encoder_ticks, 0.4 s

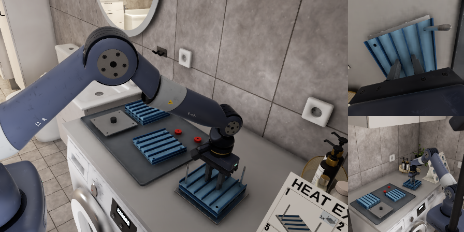R joints 11 63 55 0 62 -28, 641 -112 48, -1 0 -100, -29 96 1, 32. Torso joints 588. Base. Camera 239 -547 618, 42 75 -51, 88 -47 5
2173,2761,2678,2050,2758,1728,32,588,0,0,2048

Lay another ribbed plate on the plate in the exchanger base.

2172,2766,2675,2048,2757,1730,0,588,0,0,2048
